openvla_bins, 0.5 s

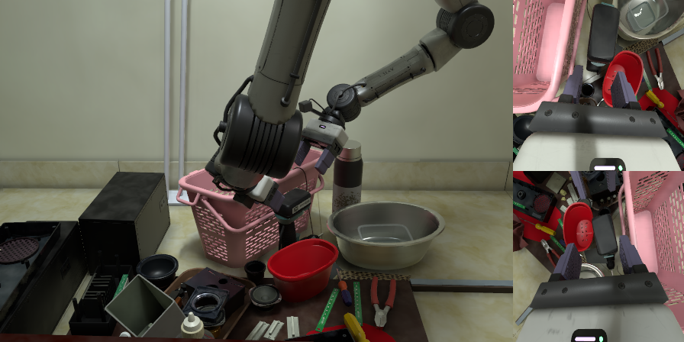R 126 -20 1217, -51 84 -18, -71 -29 65, 62. L 25 63 1154, 47 43 77, 75 27 -61, 47. Base. Camera 788, -3 -90 -43

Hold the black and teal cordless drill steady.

128 128 128 128 128 128 168 132 134 131 131 131 126 127 128 128 128
